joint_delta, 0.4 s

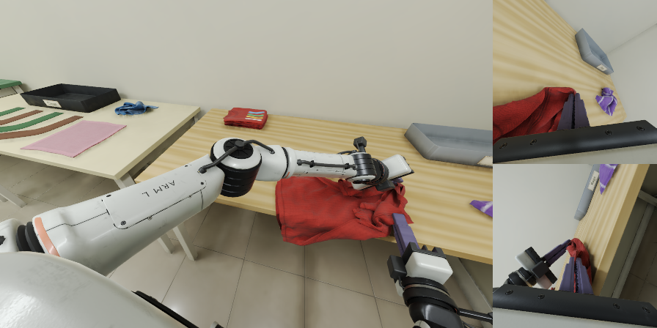R joints -15 2 -1 124 -2 -24 81, 538 -236 45, 100 1 -9, -8 -22 -97, 4. L joints 83 -14 -104 41 63 -18 -80, 684 -247 67, 62 -63 -47, 0 -60 80, 2. Torso joints 270. Base. Head 24 40. Camera 148 34 449, 70 31 -64, 41 -91 0

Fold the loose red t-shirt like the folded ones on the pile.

R489508510478538532523520 L480481496455546519444524
